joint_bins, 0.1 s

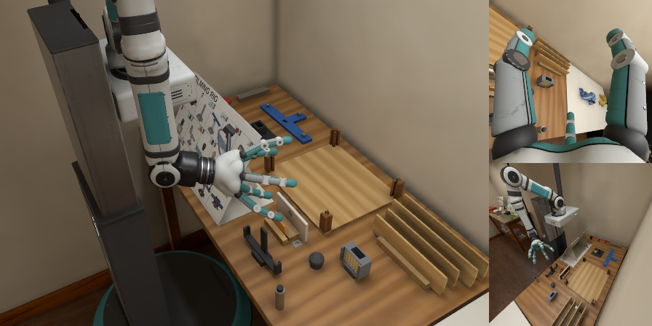R joints 102 46 136 101 76 -90, 216 -395 310, 89 -38 -25, -40 -92 -4, 158, tips 0 -89 147, 85 -28 147, 52 72 147, -52 72 147, -85 -28 147. Torso joints 876. Base. Camera -225 -1072 1024, 36 68 -64, 87 -49 -4

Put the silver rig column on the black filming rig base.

115 122 130 131 119 119 240 128 131 128 125 129 128 126 125 128 130 125 128 131 129 128 128 128 128 128
